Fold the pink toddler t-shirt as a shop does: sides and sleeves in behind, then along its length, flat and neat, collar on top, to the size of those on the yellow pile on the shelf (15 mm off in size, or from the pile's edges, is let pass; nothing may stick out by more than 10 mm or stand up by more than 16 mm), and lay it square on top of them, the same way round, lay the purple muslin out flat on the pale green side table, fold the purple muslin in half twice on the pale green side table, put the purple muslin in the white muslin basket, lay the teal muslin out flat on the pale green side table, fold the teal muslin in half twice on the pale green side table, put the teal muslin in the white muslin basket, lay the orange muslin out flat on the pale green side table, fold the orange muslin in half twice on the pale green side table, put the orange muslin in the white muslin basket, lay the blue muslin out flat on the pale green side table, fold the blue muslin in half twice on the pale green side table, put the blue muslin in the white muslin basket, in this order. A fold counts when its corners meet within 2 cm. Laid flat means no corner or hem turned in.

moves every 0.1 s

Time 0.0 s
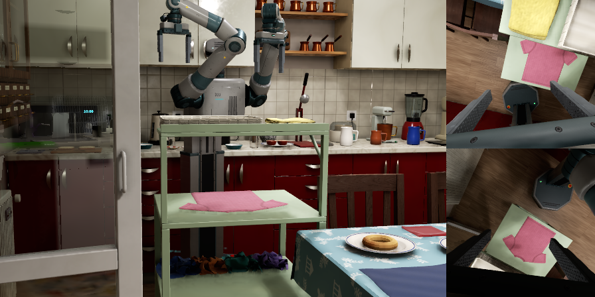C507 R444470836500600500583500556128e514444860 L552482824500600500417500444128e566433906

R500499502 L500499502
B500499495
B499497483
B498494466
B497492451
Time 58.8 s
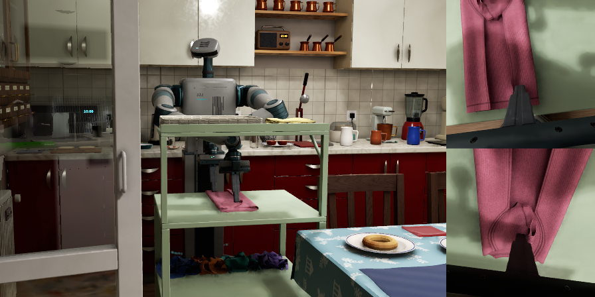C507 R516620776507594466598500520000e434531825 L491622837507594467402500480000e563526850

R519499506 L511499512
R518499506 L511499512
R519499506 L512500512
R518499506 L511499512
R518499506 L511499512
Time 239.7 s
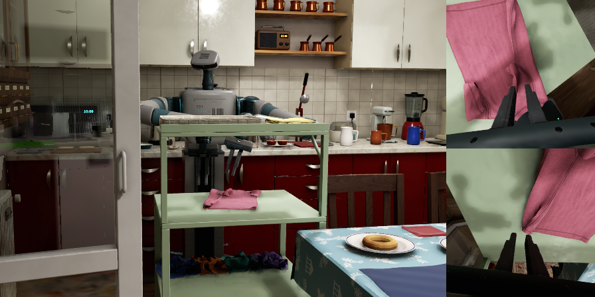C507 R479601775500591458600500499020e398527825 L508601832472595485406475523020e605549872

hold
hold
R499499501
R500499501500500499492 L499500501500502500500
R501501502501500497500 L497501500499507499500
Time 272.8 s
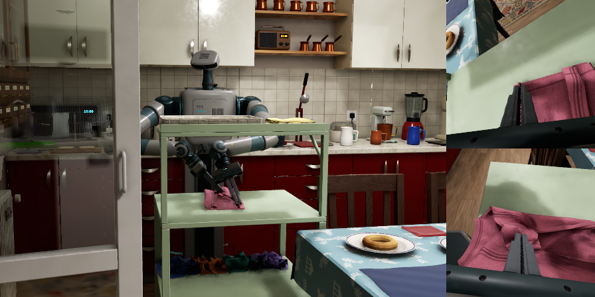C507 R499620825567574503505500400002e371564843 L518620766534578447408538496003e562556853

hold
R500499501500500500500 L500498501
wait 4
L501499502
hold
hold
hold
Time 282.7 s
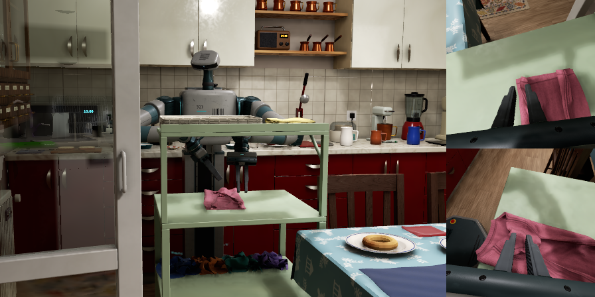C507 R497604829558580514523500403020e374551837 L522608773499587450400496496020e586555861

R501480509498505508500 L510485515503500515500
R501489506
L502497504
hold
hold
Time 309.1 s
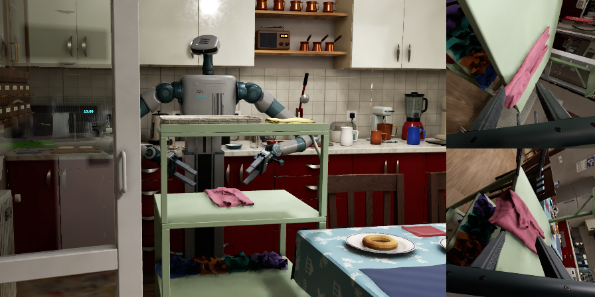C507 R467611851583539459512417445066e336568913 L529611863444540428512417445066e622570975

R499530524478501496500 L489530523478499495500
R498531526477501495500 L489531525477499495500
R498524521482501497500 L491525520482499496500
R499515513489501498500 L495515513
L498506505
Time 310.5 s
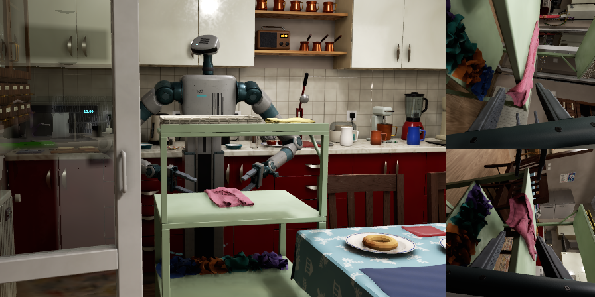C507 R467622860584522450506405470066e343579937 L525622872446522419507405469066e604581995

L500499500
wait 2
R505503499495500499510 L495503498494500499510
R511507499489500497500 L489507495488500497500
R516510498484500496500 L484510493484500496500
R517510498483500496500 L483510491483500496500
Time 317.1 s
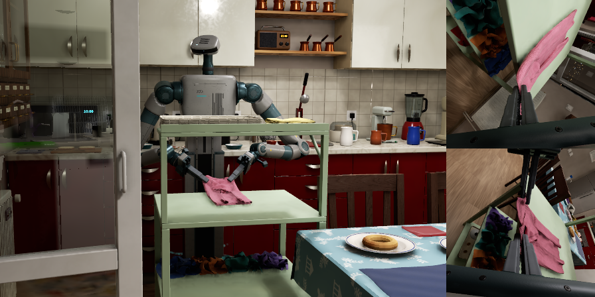C507 R482615861580551468515433428005e367598940 L508615866442553438516433427004e609586966

R498489508519500504500 L498489508518501504500
R498488507519500504500 L498488508518501504500
R498488507519500503500 L498488508519501504500
R498488507518500503500e500500462 L498488508519501503500
R498489507518499504500e500498460 L498488507518500503500
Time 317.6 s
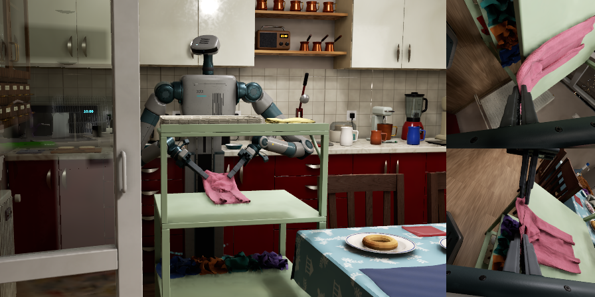C507 R481610863577561483517454413005e370600928 L507610869439564454518455413004e613584954

R499491504518499504500e502498458 L499490504518500503500
R500492500518499504500 L500491500517500504500
R501493497517500503500 L501493496517500504500
R501493495517500503500 L501493495517501504500
R501493495517500503500 L501493495517500504500
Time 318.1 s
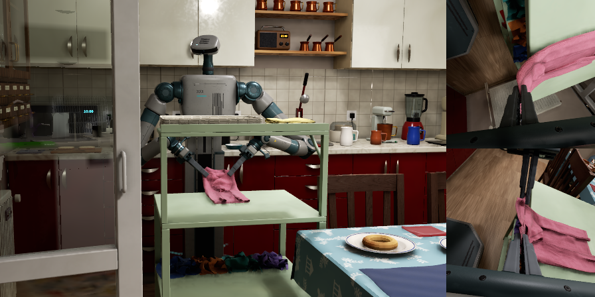C507 R481607863574567499519477404005e372599913 L508607868435570470520478405004e614581942

R501494495517500504500 L501494495517501503500
R501494496517500504500 L501494495517500503500
R501494495516500504500 L501494495517500503500
R501495492516500503500 L502495492516500503500
R502496488515500503500 L502496488515500503500
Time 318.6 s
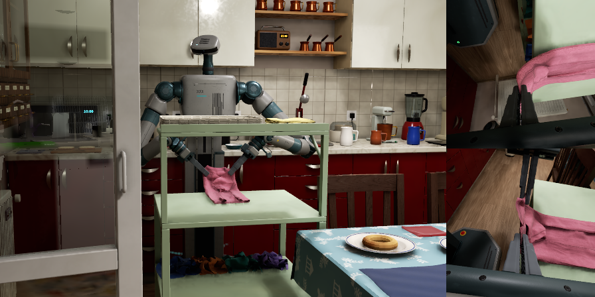C507 R482605860571569515519501402005e376598899 L508605865432572487521501402004e614579931

R503497485515500503500 L502497485514500503500
R503498484514499503500 L503497483514500503500
R503498483514500503500 L504498483514500503500
R503498482514500503500 L504498482514500503500
R504500479515500503500e521496473 L504501480515500503500
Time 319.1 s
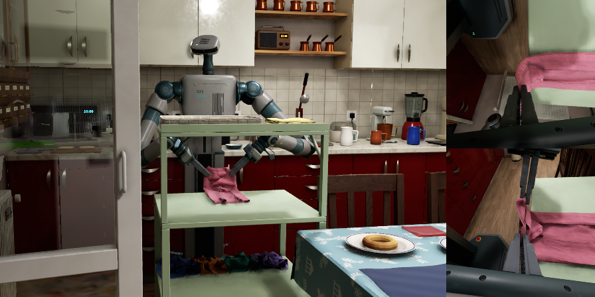C507 R483605853568568529519522404005e382596888 L510605858429570501520522404004e612577921

R505503475515500503500 L505503475516500503500
R506505473516500503500 L505505472516500503500
R506506471516500504500e518488466 L506506471516500503500
R505505472514500503500e516487468 L505505472513500503500
R505505474511500503500 L505505474511500502500
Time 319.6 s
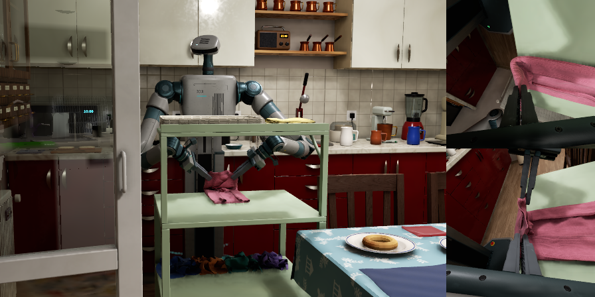C507 R486607841565562544518543412004e390593875 L512607847426565516518543411004e606577909

R505505475509500502500 L505505476509500502500
R505505476508500502500e512486475 L505505476508500501500
R505505476507501502500e508483473 L505506476508500501500
R505505475507501502500e509482473 L505505475508500501500
R504505474507501502500 L505506474508499501500
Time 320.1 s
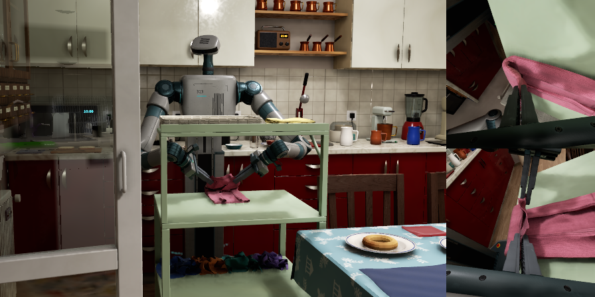C507 R488610831563559551517553417004e395587865 L514610837424561524517554417004e600576899

R505505472507500501500 L505505473507499501500
R506505471507500501500 L506505472507500501500
R506505473507500502500 L506505472506500501500
R504503480 L504503480505500501500
hold
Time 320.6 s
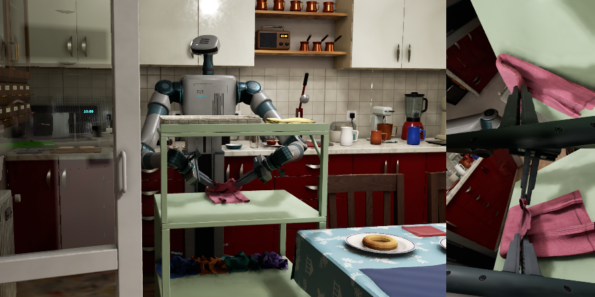C507 R490612820562555556516561423004e403581856 L516612826423556529516562423004e592573889

hold
hold
hold
hold
hold
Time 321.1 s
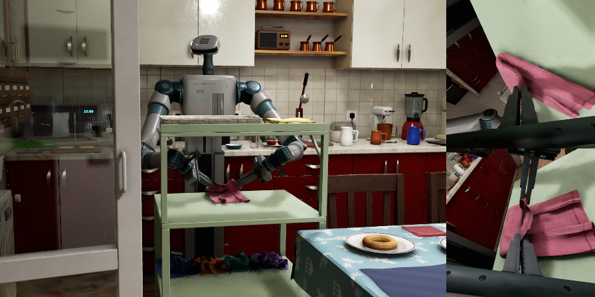C507 R490612820562555556516561422004e404581855 L516612826423557529516562423004e592572888

hold
R500499500 L500499501
hold
hold
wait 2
R501500494 L501499493
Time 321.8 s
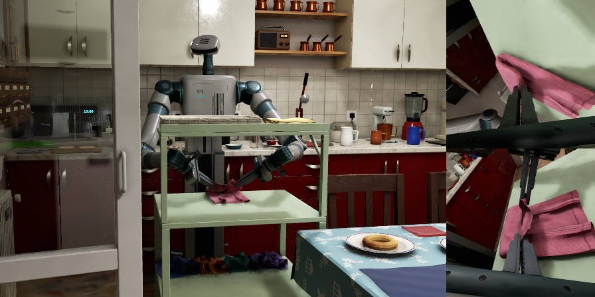C507 R490612820562555556516561422004e404581855 L516612826423557529516562423004e592572888

R502500486 L503500485
R504501479 L504500478
R505501477501500500500 L505501476
R505501476 L505500476
R505500477500500500500 L505501476
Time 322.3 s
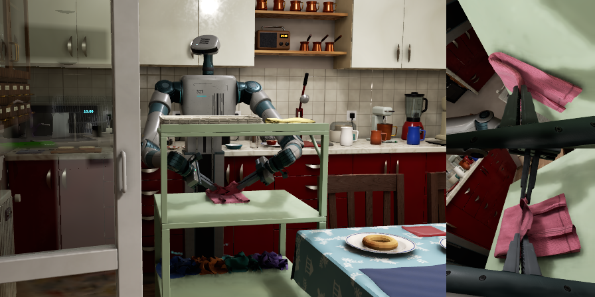C507 R492613811562554557516562423004e409576850 L518613817423556530515562423004e587569881

R505501476498500500500 L505502476499500499500
R505503475 L505504475498500499500
R505505475497500500500 L505504475497500499500
R505505476497500500500 L505505476497499499500
R504505479496500500500 L505505479496499498500
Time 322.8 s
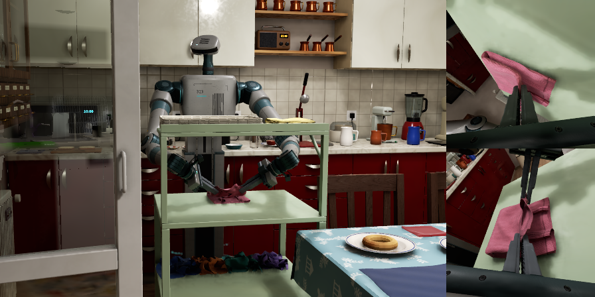C507 R494615801562555556517560422004e418568842 L520615806423557528516560422004e580563873

R504506483496500500500 L503506483
R503507486496501500500 L503506486496500498500
R503506488 L502506488497500499500
R501504492498500500500 L502504492
R500501496498500500500
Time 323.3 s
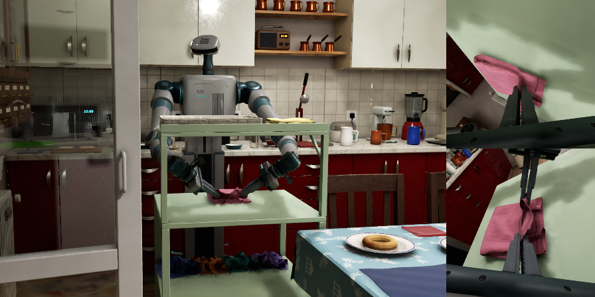C507 R495617795563557553517557419004e424562839 L522617800424559526517556419004e574559867

hold
hold
hold
hold
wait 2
R500498503 L499498503
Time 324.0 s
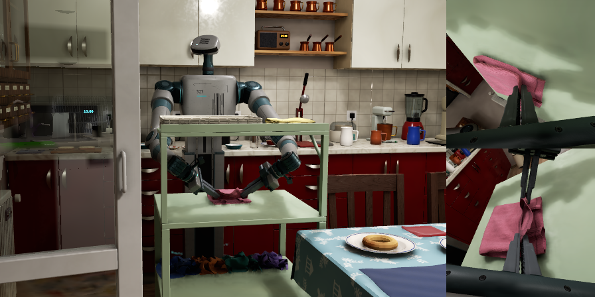C507 R495618795563558553517556419004e424562838 L522617800424560525517556419004e574559867

hold
hold
R499498503
hold
hold
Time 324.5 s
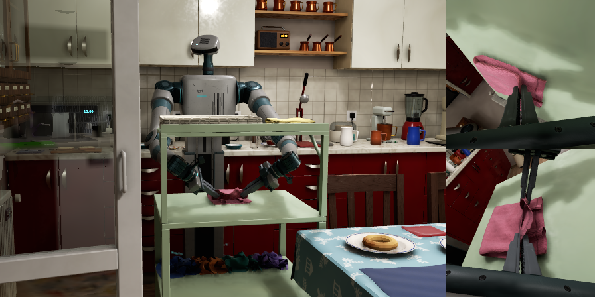C507 R495617795563558553517556419004e423563839 L522617800424560525517556419004e574559867

hold
R500493502498500499500 L499492503498500500500
R500487503496500499500 L499487504496500499500
R499482504495500499500 L499482505494500499500
R500480503494500499500 L500481504493500499500
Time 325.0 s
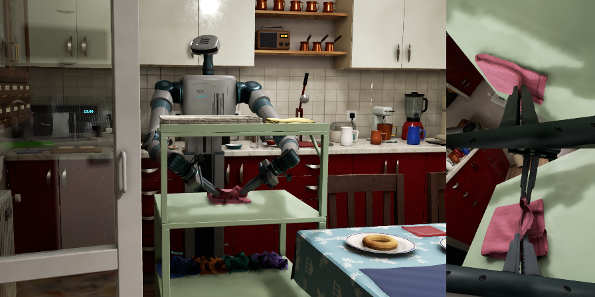C507 R495615795563559550517553417004e419565840 L521615801425561523518553417004e578560870

R502485493494500498500 L502485493492500499500
R504492481493500498500 L504492481492500499500
R505501480 L504501480
R503509486 L502509486498500500500
R501514495499500500500 L501514495
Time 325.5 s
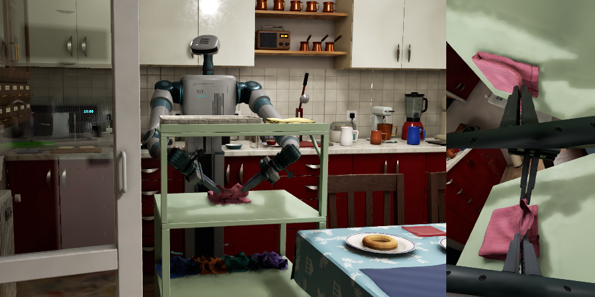C507 R496613790564561546518547413004e421561838 L523613796425564518518546413004e578558868

R500514500500500500500 L500514499501500500500
R500510501 L500510501
L500505501
hold
hold
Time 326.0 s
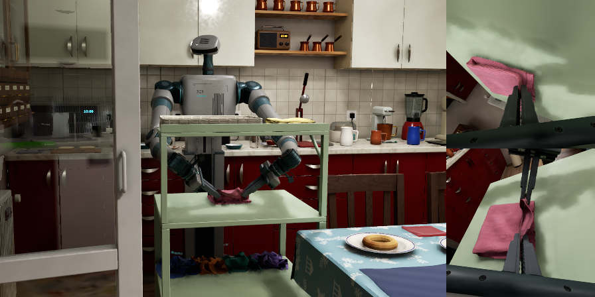C507 R496617789564561547518547414004e424560837 L523617795425563519518547413004e574557866

hold
R500498503500500500526 L500499502500500500526
hold
hold
hold
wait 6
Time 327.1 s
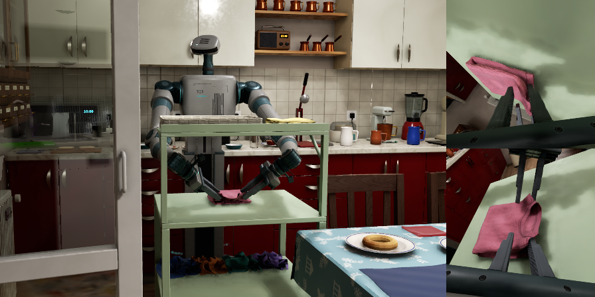C507 R496617789564561547518547414030e424560837 L523617795425563519518547414030e574557866

R500496498496500500500 L500495499496500499500
R501493494493500499500 L501492495492500498500e511499504
R501491491489500498500 L501490492489500497500e514499506
R502490491488500498500e492506504 L502489491488500497500
R502491490487500497500e491507506 L502491490487500497500
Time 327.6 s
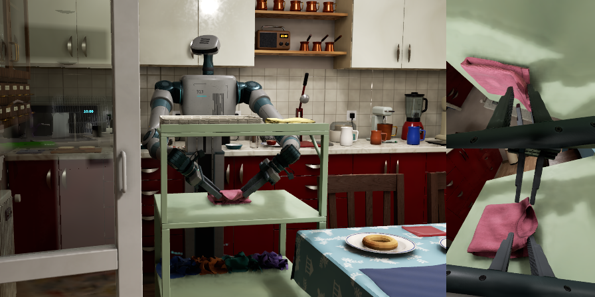C507 R497614786565565540519536409030e421562838 L523614792427567512519536409030e579558868

R503493489486501497500e492508505 L502493489486500497500
R502495488485501497500 L503495488485500497500
R502496488485500497500 L502495488485500498500
R502499489486500497500 L502498489486500498500
R502501490488500497500 L502501490487500498500
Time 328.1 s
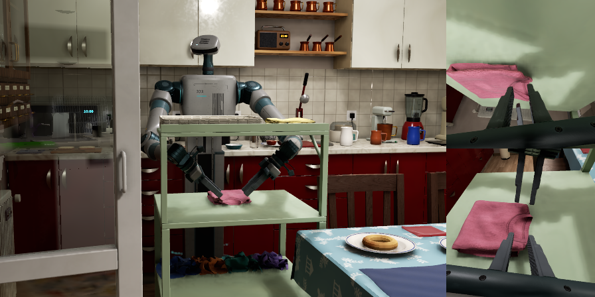C507 R498613781568569526520517403030e416566841 L524613787430571498520517403030e584560872

R502503490489500497500 L502503490488500498500
R501504491489500498500 L502504491489499498500
R501503494492500498500 L502503494
hold
L500499500498500500500
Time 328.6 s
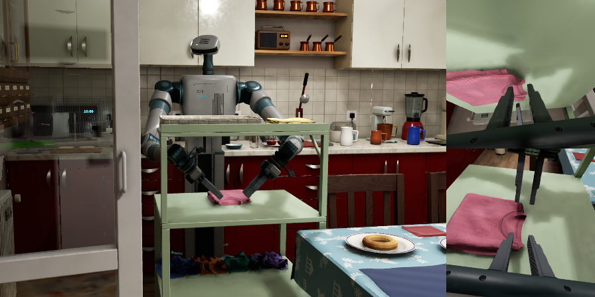C507 R498615778570570518520505402030e414568843 L525614784431572490520505402030e586562875

hold
hold
hold
R501496513498500502500 L497497512499500497500
R501493525497500503500 L494494523498500495500
R502491536495500504500 L492492532497500494500
